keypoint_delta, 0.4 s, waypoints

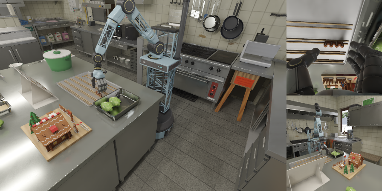R -394 705 1124, -9 98 -15, 78 -2 -62, 92, tips 0 -59 176, 30 56 178, 0 57 178, -30 56 178. Base. Camera 794, 2 57 82, 100 -3 0

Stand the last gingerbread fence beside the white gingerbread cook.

R501546502496501502504500497t500499500i500500500m500500500r500500500 B500500500
